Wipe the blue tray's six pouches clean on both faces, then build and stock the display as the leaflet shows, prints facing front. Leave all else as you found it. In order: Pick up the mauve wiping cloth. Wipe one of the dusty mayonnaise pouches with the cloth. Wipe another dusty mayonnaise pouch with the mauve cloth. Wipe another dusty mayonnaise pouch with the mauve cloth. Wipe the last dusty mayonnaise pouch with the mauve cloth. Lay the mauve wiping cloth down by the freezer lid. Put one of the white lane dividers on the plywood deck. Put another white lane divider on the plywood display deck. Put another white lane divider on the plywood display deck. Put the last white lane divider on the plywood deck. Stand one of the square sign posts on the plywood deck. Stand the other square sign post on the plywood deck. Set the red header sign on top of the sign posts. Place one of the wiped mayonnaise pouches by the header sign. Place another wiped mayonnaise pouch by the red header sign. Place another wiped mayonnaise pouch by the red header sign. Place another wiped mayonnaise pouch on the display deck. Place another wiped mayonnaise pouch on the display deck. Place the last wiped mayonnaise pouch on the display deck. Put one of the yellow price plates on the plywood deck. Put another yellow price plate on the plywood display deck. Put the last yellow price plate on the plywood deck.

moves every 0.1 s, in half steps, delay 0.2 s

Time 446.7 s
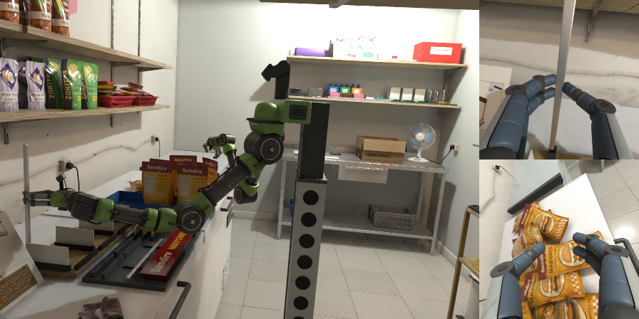C510 R465594836484563576589542483042t500470646i512529647m488529647e521632744 L330596561400499503503500600006t500512644i512489646m488489646e465611574

L503524503
L504520501
hold
L503504500
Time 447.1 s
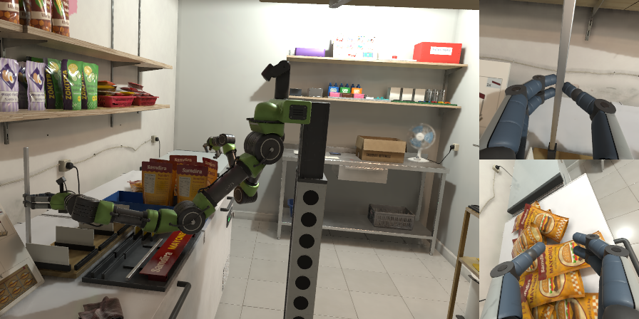C510 R465594836484563576589542483042t500470646i512529647m488529647e521632744 L330600562400499503503500600006t500512644i512489646m488489646e465611574

hold
hold
hold
hold
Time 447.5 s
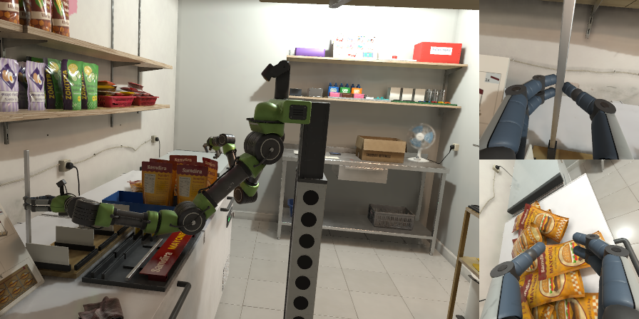C510 R465594836484563576589542483042t500470646i512529647m488529647e521632744 L330601562400500503503500600006t500512644i512489646m488489646e465612575

hold
L502496501
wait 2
L503512500
L503530500t500482492m500516492
L503544497501500498500
L503548497
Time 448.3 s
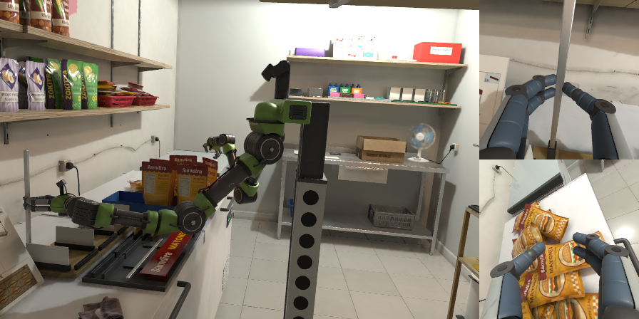C510 R465594836484563576589542483042t500470646i512529647m488529647e521632744 L330603562400500503503500600006t500512644i512489646m488489646e466612575

L503542497
L503532500t500486494i500512495m500512495
L503518500t500495498i500504498m500504498
Lt500501500i500499500m500499500
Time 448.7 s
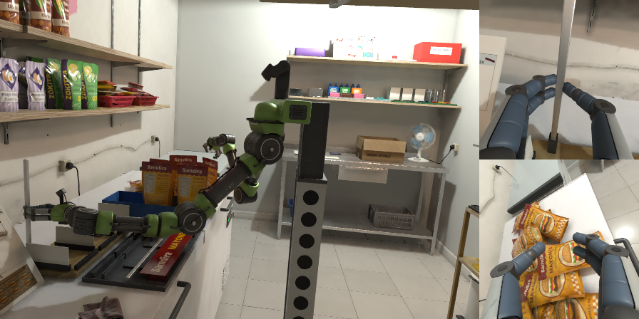C510 R465594836484563576589542483042t500470646i512529647m488529647e521632744 L330610562400500503503500600006t500513644i512489646m488489646e466612575

Lt500502500i500498500m500498500
Lt500503500i500497500m500497500
Lt500504500i500496500m500496500
Lt500506500i500493500m500494500
